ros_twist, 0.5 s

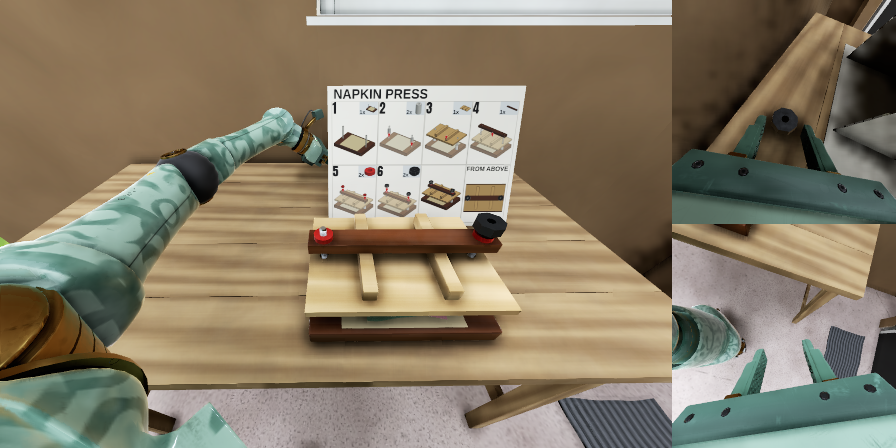R 363 -341 148, 34 25 -91, 87 -45 20, 50. L 779 410 35, 61 -52 -60, -64 -76 1, 49. Base. Head 34 41. Camera 233 48 358, 62 43 -66, 57 -82 0

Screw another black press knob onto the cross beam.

right_twist: {linear: {x: 0.000, y: 0.000, z: 0.000}, angular: {x: 0.00, y: 0.00, z: 0.00}}
right_gripper: {position: 0.050}
left_twist: {linear: {x: 0.015, y: -0.013, z: -0.014}, angular: {x: 0.00, y: 0.01, z: 0.00}}
left_gripper: {position: 0.050}
cmd_vel: {linear: {x: 0.000, y: 0.000}, angular: {z: 0.000}}
head: {pan: 0.00, tilt: 0.00}
